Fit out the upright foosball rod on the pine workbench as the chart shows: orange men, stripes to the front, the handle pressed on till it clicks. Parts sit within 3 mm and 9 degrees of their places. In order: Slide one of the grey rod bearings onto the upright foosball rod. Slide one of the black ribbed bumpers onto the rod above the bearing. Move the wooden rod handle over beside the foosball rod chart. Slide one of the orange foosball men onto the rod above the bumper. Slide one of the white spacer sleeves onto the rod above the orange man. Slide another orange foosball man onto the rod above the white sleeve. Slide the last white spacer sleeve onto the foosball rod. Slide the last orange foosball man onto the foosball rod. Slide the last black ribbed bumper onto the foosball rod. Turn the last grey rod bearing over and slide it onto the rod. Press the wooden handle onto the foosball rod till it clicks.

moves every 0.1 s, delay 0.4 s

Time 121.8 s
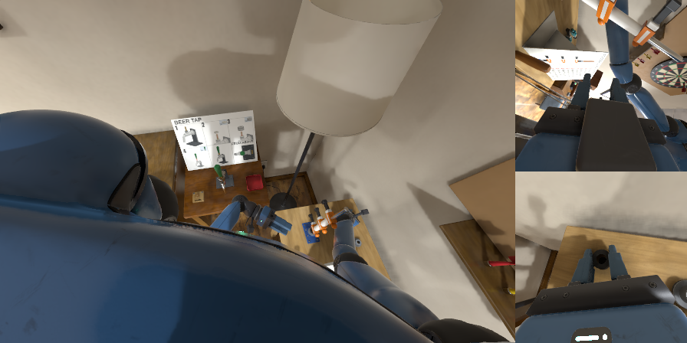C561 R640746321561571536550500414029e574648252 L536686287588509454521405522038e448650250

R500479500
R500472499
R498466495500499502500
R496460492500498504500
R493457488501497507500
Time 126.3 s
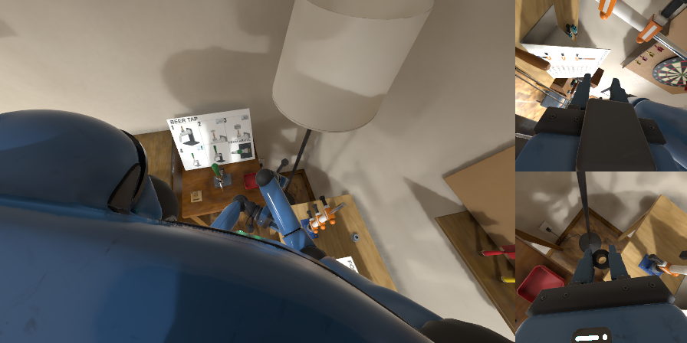C562 R537697349545582536581480445029e544647253 L536686286588509454521405523038e448650247

B441488439
B444489442
B449489447
B457490455
B468492466
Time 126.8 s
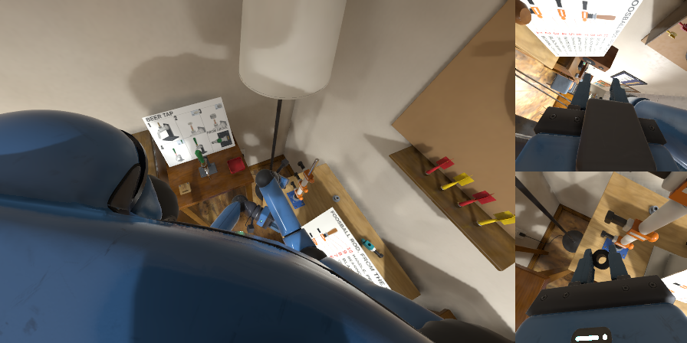C561 R536696350545581538581481445029e544647256 L536686288588509454521405522038e447650251

B479495479
B491498491
hold
hold
hold
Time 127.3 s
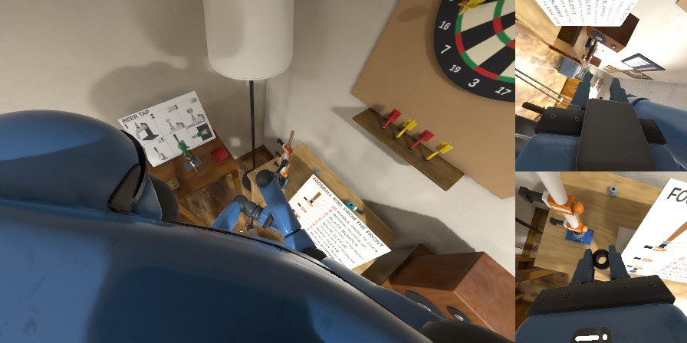C561 R537696351545581538581481445029e545647258 L536686288588509454521405521038e448650252

hold
hold
hold
hold
hold
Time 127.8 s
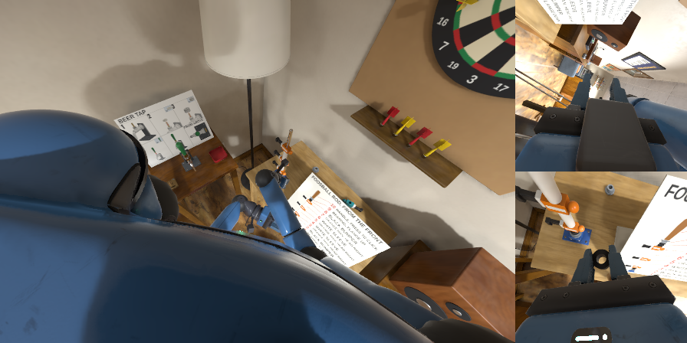C561 R537696349545581537581480445029e545647254 L536686287588509454521405522038e448650248

hold
R502492504500499501500
R503482508501498503500
R504472511502497504500
R505465514503497504500
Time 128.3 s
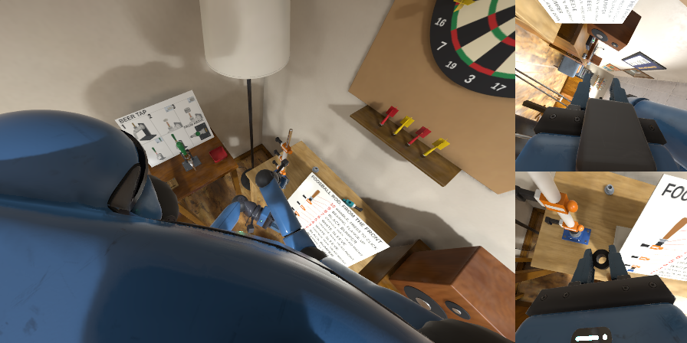C561 R537696350545581538581481445029e545647255 L536686287588509454521405522038e448650249

R504460517503497504500
R502457518503496503500
R500455517504496502500
R498455517506497501500
R496454516507497500500
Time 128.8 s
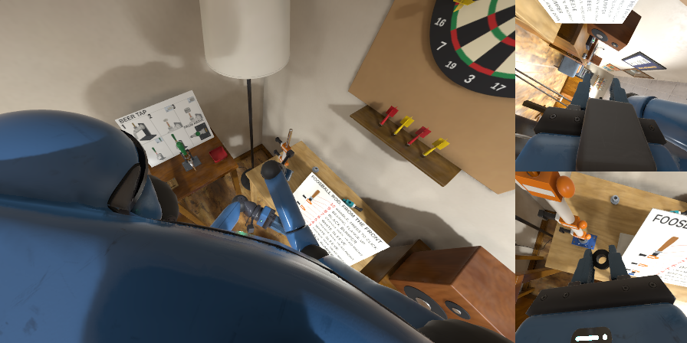C561 R539680357537582543585489449029e546646259 L536686287588509454521405522038e448650250

R495454515507497500500
R495454514506497500500
R495454514506497500500
R495457513505498500500
R495462511505499499500
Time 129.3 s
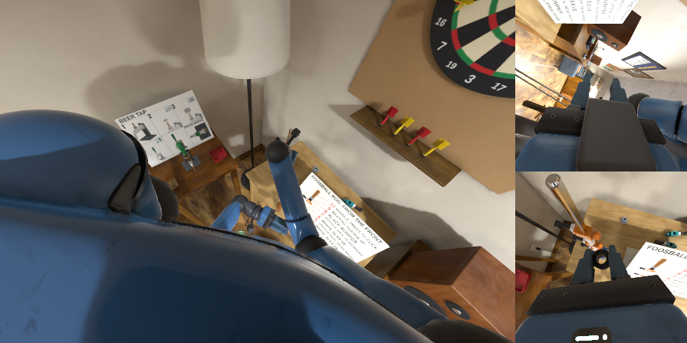C561 R537655366532578554589496454029e544643266 L536686287588509454521405522038e448650250

R496470508504499499500
R496479505504499499500
R498489502
hold
hold
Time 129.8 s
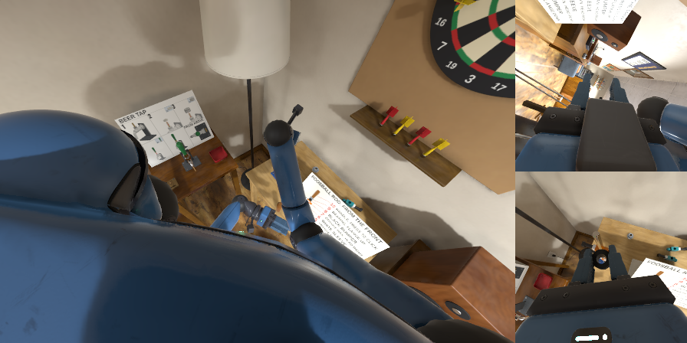C561 R535635372530573562590499457029e541638274 L536686287588509454521405522038e448650250

R500500500
R501500502
R504500508
R507500516
R509501520
R510503520
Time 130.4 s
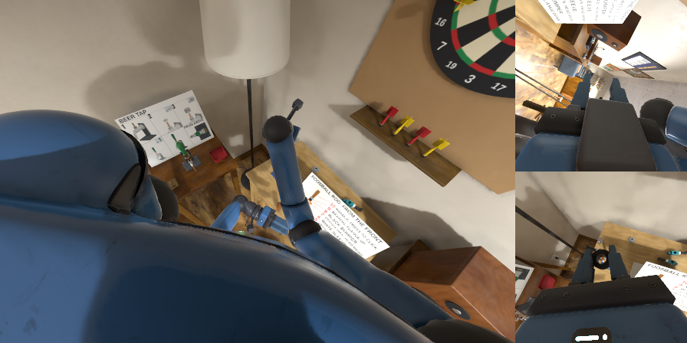C561 R534631373531571564590500457029e540636276 L536686287588509454521405522038e448650250

R509505517
R507507513
R503508508
R501507503
R501507501
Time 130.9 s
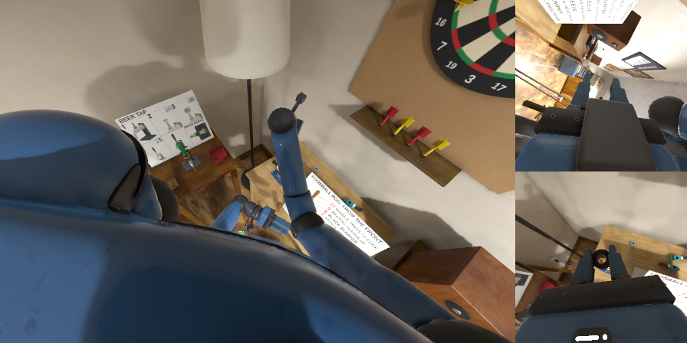C561 R539632383531571564590500457029e541633281 L536686287588509454521405522038e448650250

R501509500
R500510499
R500513499
R501520501
R500525501
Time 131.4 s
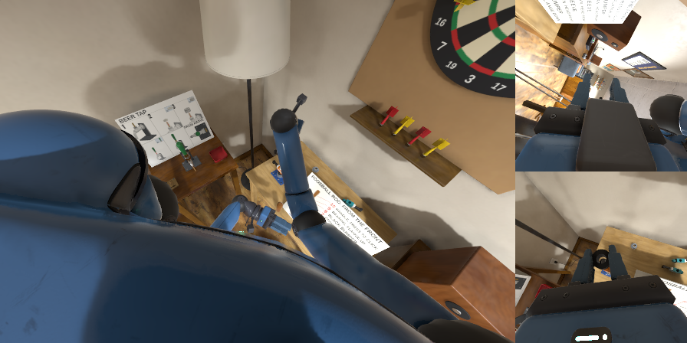C561 R540636386530571564590500457029e542634281 L536686287588509454521405522038e448650250

R500533501
R501540501
R501539500
R500533501500499501500
R500524501
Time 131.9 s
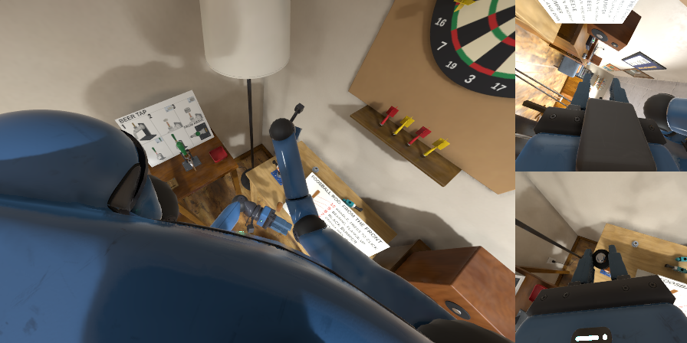C561 R540649386531571564590500457029e543637277 L536686287588509454521405522038e448650250

R501516500500500500517
R501508500
hold
hold
hold
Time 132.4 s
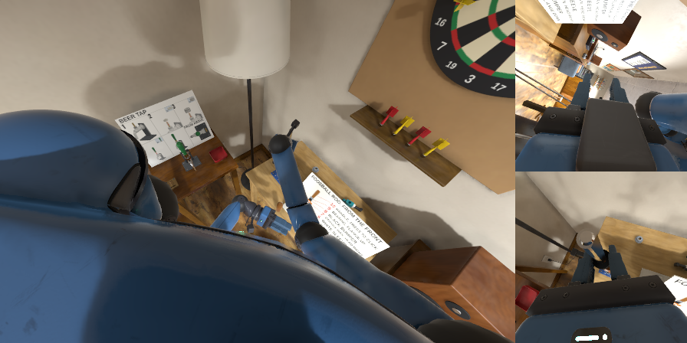C561 R540664385530571564591500458029e545639273 L536686287588509454521405522038e448650250

hold
hold
hold
R499499500
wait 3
R497494493
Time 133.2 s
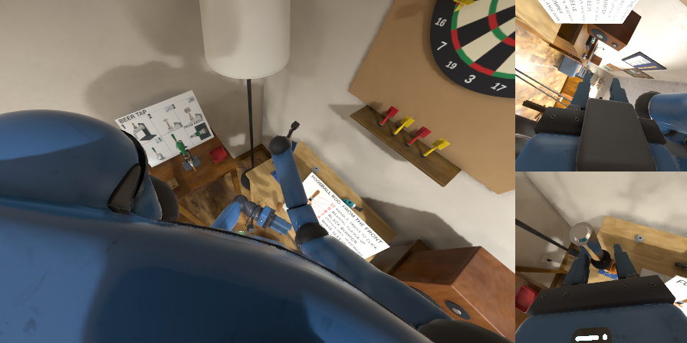C561 R540665385530571564590500457046e545639273 L536686287588509454521405522038e448650250

R493487485
R491484480
R491482478
R495477476500501499500
R501473475501501498500
R512468473502501497500
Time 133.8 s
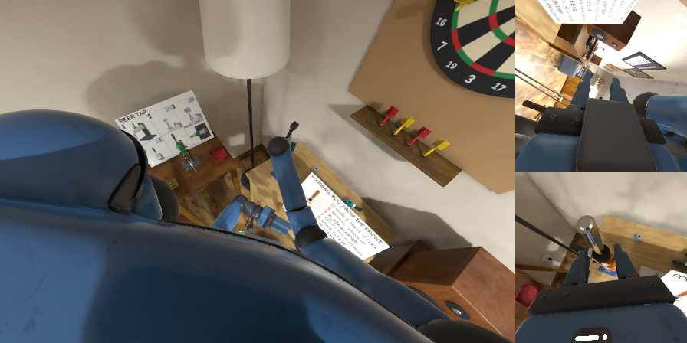C561 R537661380530571564591500458046e544641269 L536686287588509454521405522038e448650250

R521465471502502496500
R524465469503503495500
R525465468503503495500
R525466468503503494500
R525466468503504493500
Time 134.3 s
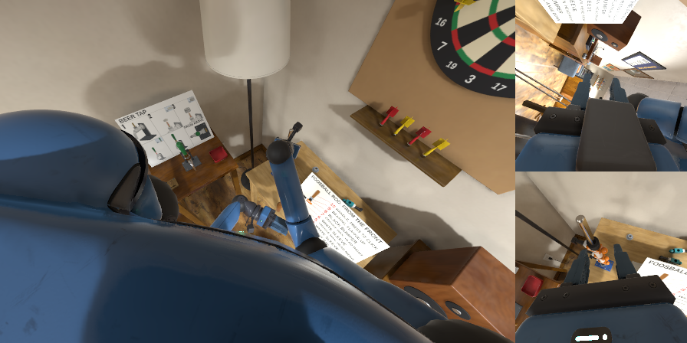C561 R541645365534568565590498456046e545645262 L536686287588509454521405522038e448650250

R525465467503505493500
R525465468503505493500
R523467470504504494500
R520470471504503495500
R515477477503502495500
